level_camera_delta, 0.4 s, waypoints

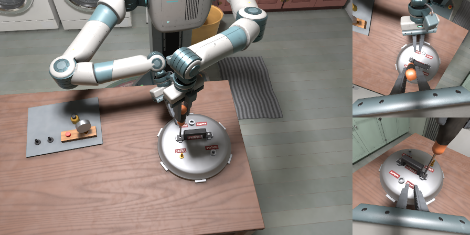R 42 1050 648, 37 76 -54, -82 0 -57, 18. L 43 884 572, 0 100 -1, 79 0 62, 29. Base. Camera 1109, 2 85 53, 100 -3 0

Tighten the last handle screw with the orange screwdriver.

R499506500501500501501 L500494499500546500490 B500500500
